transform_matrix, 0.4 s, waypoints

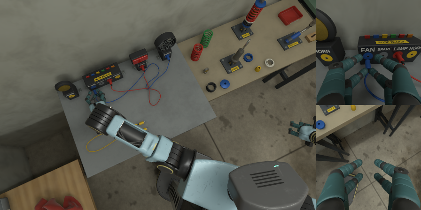R 445 -306 142, 44 12 -89, 26 -96 0, 25, tips 19 -21 131, 19 21 131, -19 21 131, -19 -21 131. L 241 728 67, 69 64 -34, 68 -73 0, 24, tips 19 20 131, 19 -20 131, -19 -8 131, -19 9 132. Base. Camera 52 274 1127, 24 10 -97, 37 -93 0
right matrix: 0.860 0.263 0.437 0.445 0.235 -0.965 0.120 -0.306 0.453 -0.001 -0.891 0.142; gripper: 0.025; thumb: 0.019 -0.021 0.131; index: 0.019 0.021 0.131; middle: -0.019 0.021 0.131; ring: -0.019 -0.021 0.131
left matrix: 0.254 0.680 0.688 0.241 0.229 -0.733 0.641 0.728 0.940 -0.005 -0.342 0.067; gripper: 0.024; thumb: 0.019 0.020 0.131; index: 0.019 -0.020 0.131; middle: -0.019 -0.008 0.131; ring: -0.019 0.009 0.132
base: 0.000 0.000 0.000

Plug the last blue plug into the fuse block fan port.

right matrix: 0.860 0.260 0.440 0.445 0.230 -0.966 0.120 -0.307 0.456 -0.002 -0.890 0.142; thumb: 0.019 -0.020 0.131; index: 0.019 0.022 0.131; middle: -0.019 0.022 0.131
left matrix: 0.254 0.680 0.687 0.251 0.230 -0.733 0.641 0.736 0.940 -0.005 -0.342 0.068; gripper: 0.025; index: 0.019 -0.021 0.131; middle: -0.019 0.007 0.123; ring: -0.019 -0.007 0.124
base: 0.000 0.000 -0.001
